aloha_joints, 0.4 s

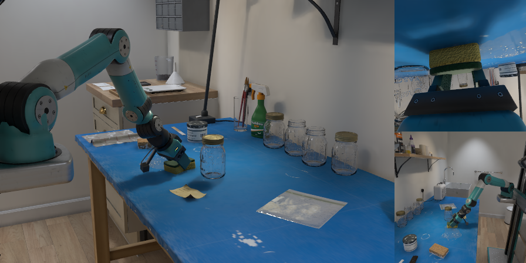R joints -43 66 87 17 -12 23, 734 262 28, 63 20 -75, -30 95 0, 42. Torso joints 681. Camera 156 -1118 512, 41 88 -25, 91 -42 -1
[-0.745, 1.158, 1.524, 0.293, -0.202, 0.401, 0.45, 0.681]

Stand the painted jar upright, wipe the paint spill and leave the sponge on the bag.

[-0.758, 1.202, 1.406, 0.294, -0.115, 0.389, 0.41, 0.681]
